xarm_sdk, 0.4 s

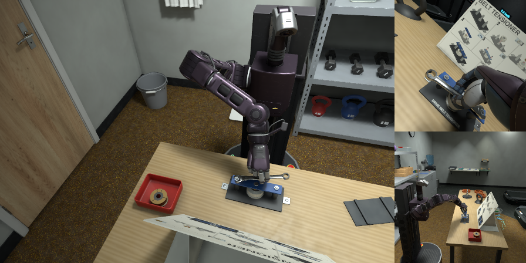R 516 37 76, 2 11 -99, 98 18 4, 8, tips 12 27 105, 20 48 105, 6 49 105, -9 36 47, -18 35 42. Base. Camera 1013 40 771, -65 -28 -71, -32 95 -8
arm.set_servo_cartesian([515.6, 37.2, 75.9, 177.6, -6.0, 100.4])
arm.set_gripper_position(88)
arm.move_thumb(12.1, 27.3, 104.5)
arm.move_index(20.4, 47.8, 105.0)
arm.move_middle(5.9, 48.8, 104.7)
arm.move_ring(-8.7, 36.0, 47.1)
arm.move_little(-18.4, 35.0, 42.4)
base.move(0.0, 0.0, 0.0)

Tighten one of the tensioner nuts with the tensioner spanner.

arm.set_servo_cartesian([520.2, 38.2, 76.3, 177.7, -6.0, 98.4])
arm.set_gripper_position(0)
arm.move_thumb(15.5, 48.1, 96.6)
arm.move_index(18.8, 40.6, 102.2)
arm.move_middle(5.1, 41.6, 101.0)
arm.move_ring(-8.8, 36.2, 47.0)
arm.move_little(-18.0, 35.0, 42.3)
base.move(0.0, -0.1, 0.0)
